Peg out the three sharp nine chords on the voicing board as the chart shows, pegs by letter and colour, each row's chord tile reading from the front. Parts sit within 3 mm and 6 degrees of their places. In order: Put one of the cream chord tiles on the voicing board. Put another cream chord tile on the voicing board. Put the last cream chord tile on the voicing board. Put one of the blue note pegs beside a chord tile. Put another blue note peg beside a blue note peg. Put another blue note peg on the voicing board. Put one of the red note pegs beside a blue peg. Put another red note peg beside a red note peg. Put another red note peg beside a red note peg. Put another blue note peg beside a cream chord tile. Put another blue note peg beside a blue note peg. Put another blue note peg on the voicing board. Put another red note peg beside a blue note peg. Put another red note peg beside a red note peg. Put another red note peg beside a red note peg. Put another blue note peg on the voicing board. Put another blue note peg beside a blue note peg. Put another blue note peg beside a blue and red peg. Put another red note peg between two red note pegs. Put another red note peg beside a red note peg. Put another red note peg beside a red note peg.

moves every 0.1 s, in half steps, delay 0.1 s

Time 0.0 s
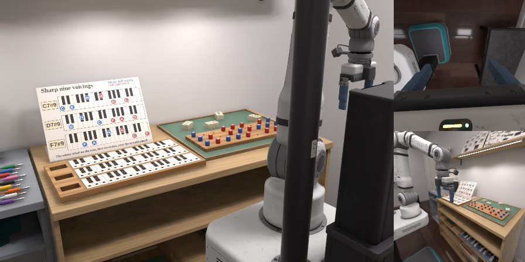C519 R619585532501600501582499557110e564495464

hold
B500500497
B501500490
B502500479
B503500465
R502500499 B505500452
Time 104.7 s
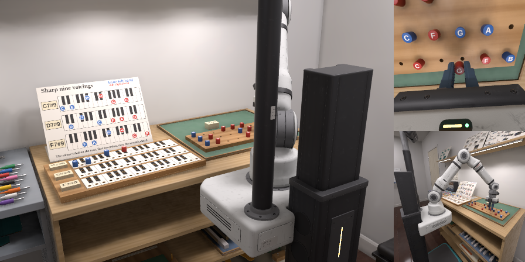C519 R569633642500600500588500547017e562515571

R411476466
R401488463
R399496462
R399500462500498500500
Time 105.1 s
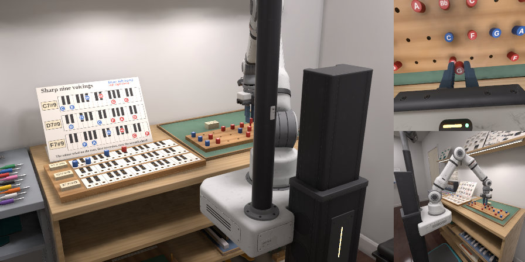C519 R551630635500600500588500547017e555511565

R400500464
R400500464
R400500464
R397498462499498503500
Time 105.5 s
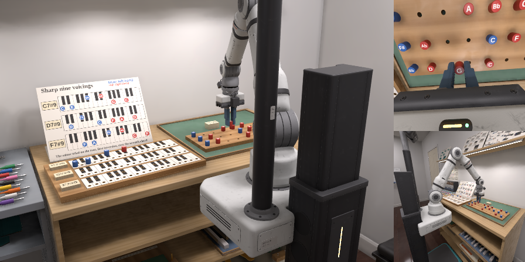C519 R526630626501600500588499548017e543508559

R399498462
R400500464
R400500464
R399500462500498500500
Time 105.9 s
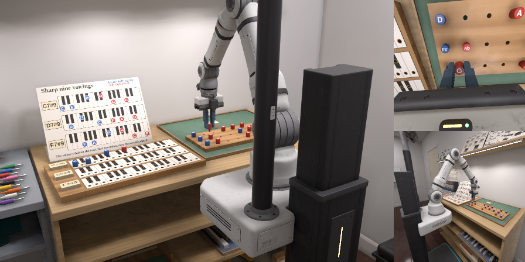C519 R507630618500600500587500549017e536508557

R399500462
R400500464
R398500464
R399500462
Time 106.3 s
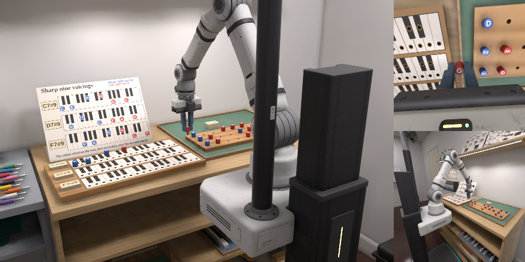C519 R482630609500600500587500549017e524510553

R400500464501498502500
R400500464
R400502464
R402508465
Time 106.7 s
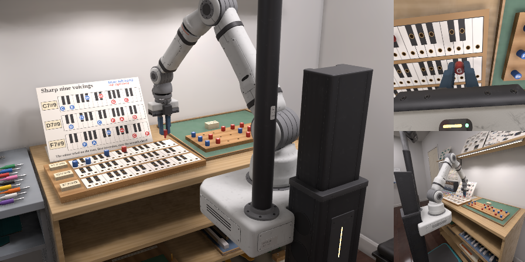C519 R459630600500600500586500550017e513514551

R409516467498498501500
R428528473
R450536483
R476532491
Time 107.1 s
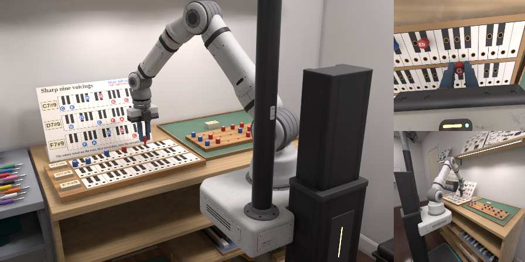C519 R443636594500600500586500551017e502520551

R492522496
R502512499
hold
hold
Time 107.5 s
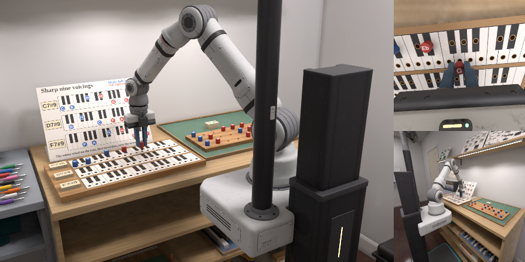C519 R443639594500600499586500551017e501522551

R500498500
hold
R500502500
R501506502
R501508502
R501510502
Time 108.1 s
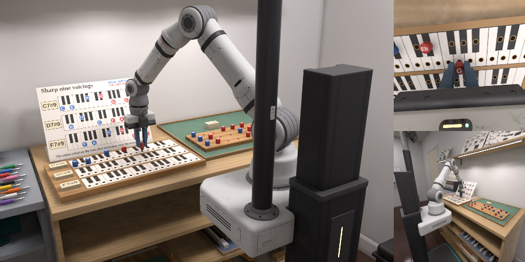C519 R442640594500600500586500551017e500522552

R500512500
R500514500
R500516500502500499500
R500512500
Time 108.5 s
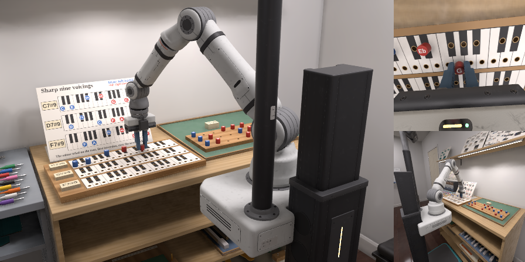C519 R443642594500600499586500551017e500523553

R500506500
hold
R500500500
hold
R500500500500500500510
hold
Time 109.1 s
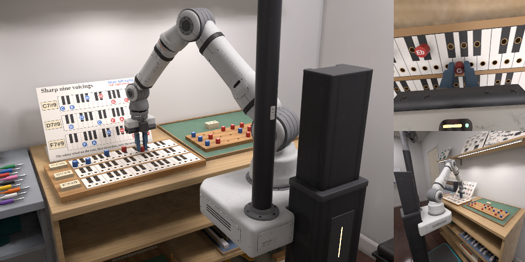C519 R443644594500600500586500551017e499524553

hold
hold
R500498500
R500494500
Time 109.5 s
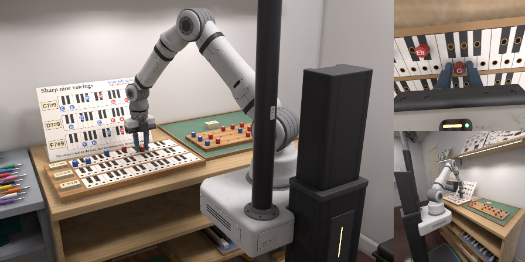C519 R442644594500600500586500551027e499524553

R500486500
R500476500
R503468501500500500504
R518464504
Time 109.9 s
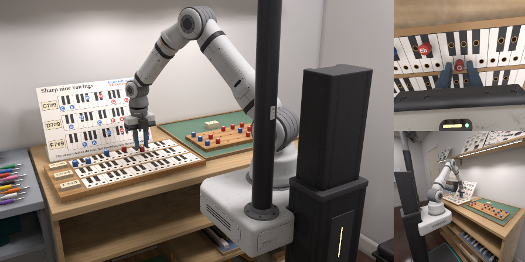C519 R442640594500600500586500551027e500523552

R538462513
R566470520
R587482528
R597492533500502500500
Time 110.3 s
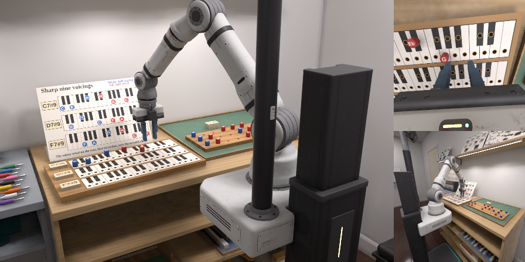C519 R456633599500600500586500551031e510516551

R599498533
R601500532
R601500532500502500500
R601500532
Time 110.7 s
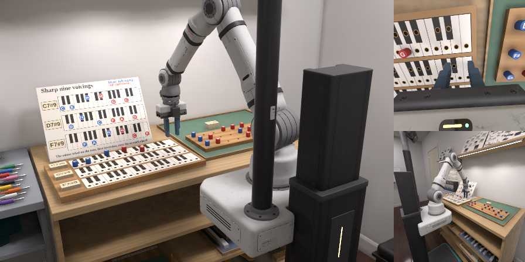C519 R478633606499600500587501550031e521511553

R599500533
R599498533499502498500
R599498533
R600500534
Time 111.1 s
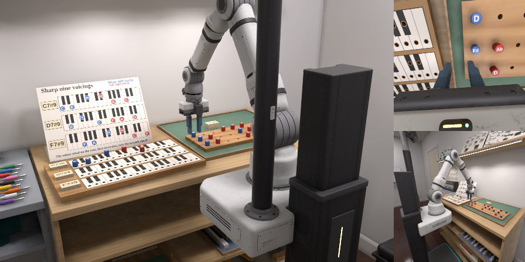C519 R499633614499600500587501549031e532509556

R600500534
R601500532
R601500532500502500500
R599500533
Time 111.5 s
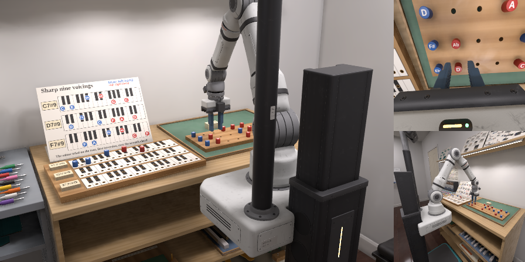C519 R522633621499600500588501548031e541508559

R599500533
R595502534501502497500
R590504531
R576510526
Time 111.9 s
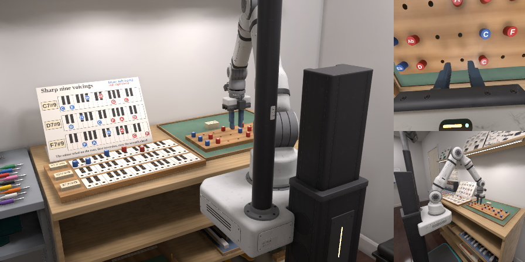C519 R542633628500600500588500547031e550510563

R559516519
R533518510
R512516504
R503510501
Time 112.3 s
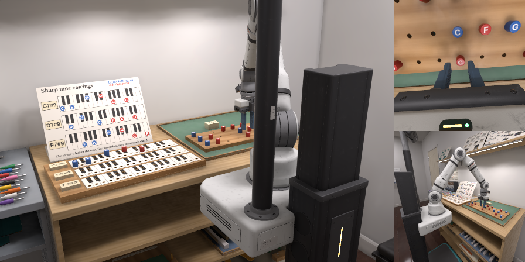C519 R551636631500600500588500547031e554511566

hold
hold
hold
R500508500
R500518500
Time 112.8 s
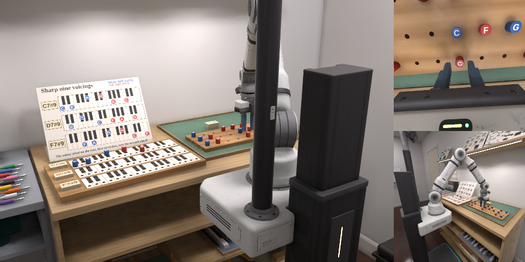C519 R551637631500600500588500547031e554512567

R500524500
R500526500
R500520500
R500512500
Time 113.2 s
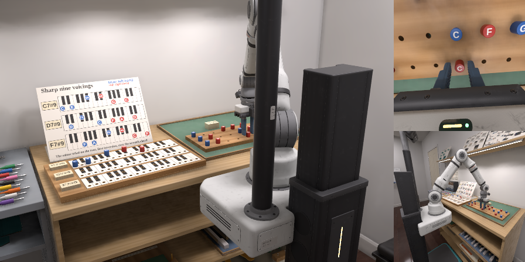C519 R551643631500600500588500547031e554515570

R501506497
hold
R500500500
R500500500500500500469
hold
R500500500
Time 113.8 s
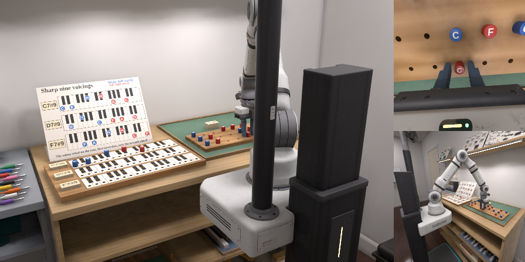C519 R551644631500600500588500547031e554515571

hold
hold
hold
R500498500
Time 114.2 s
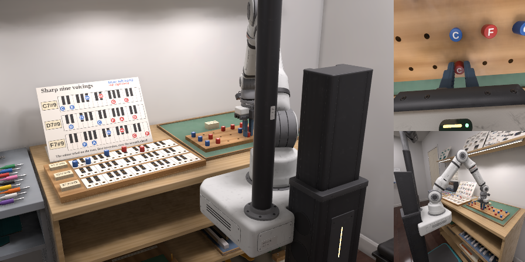C519 R551644631500600500588500547017e554515571

R500492500
R500482500
R500470500
R497462499
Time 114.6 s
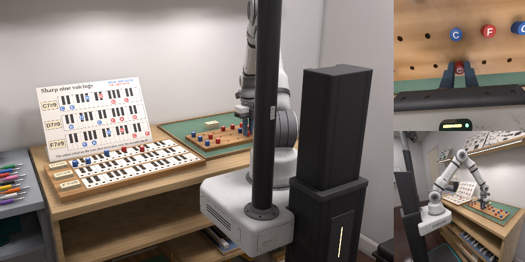C519 R551642631500600500588500547017e554514570

R484456495
R463456489
R437464481
R416476475
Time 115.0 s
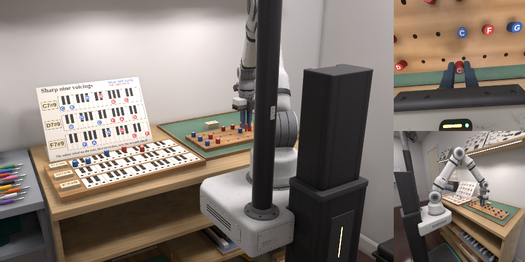C519 R545632630500600500588500547017e550509562

R405488472498498501500
R402494471
R402500471501498502500
R402500471
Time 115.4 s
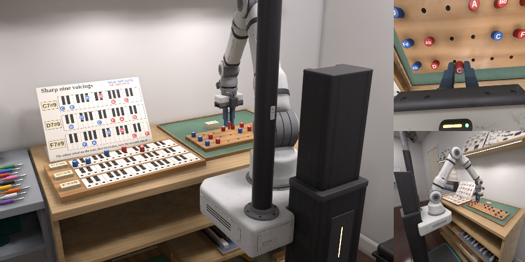C519 R527630624501600500588500548017e544508558

R400500472500498500500
R400500472
R402500471
R402500471499498503500
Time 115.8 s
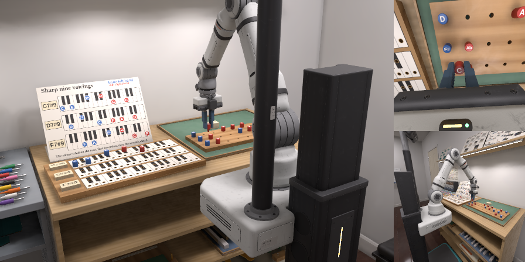C519 R503630617501600500587499549017e532509555

R402500471
R402500471
R401500469500498500500
R402502471
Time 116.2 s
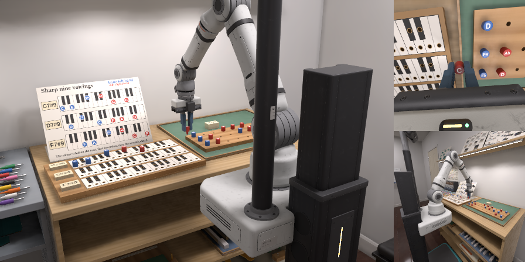C519 R481630610500600500587500550017e522511554

R407510474
R414518476
R435528481501498502500
R456536487
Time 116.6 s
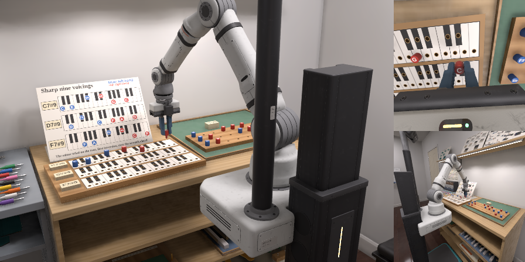C519 R462633604501600500586500551017e512516554

R479530494
R495522497
R500510500
hold
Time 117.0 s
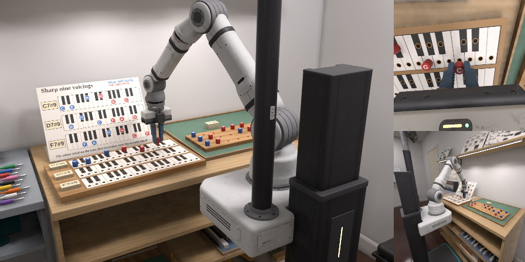C519 R458638603500600500586500551017e509518555

hold
hold
R502504499
R502508499
R500508500
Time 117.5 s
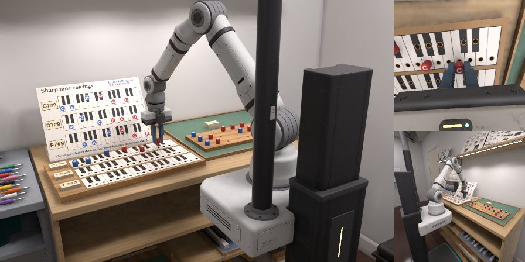C519 R458639603500600500586500551017e508519555

R500508500
R500512500
R500514500
R500514500
